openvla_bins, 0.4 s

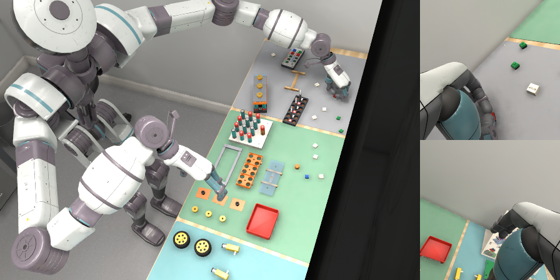R -23 131 1322, 14 56 81, 83 38 -40, 119, tips 21 -14 152, 30 130 154, 6 130 155. L 569 -203 1940, 14 56 81, -70 -52 48, 0, tips 24 -47 133, 28 -69 135, 9 -55 82. Base. Camera 1558, -14 -56 -82

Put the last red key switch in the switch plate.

128 128 128 128 128 128 255 128 128 128 128 128 128 128 128 128 109 95 111 127 124 122 0 128 128 128 128 128 128 128 127 127 128 128 128
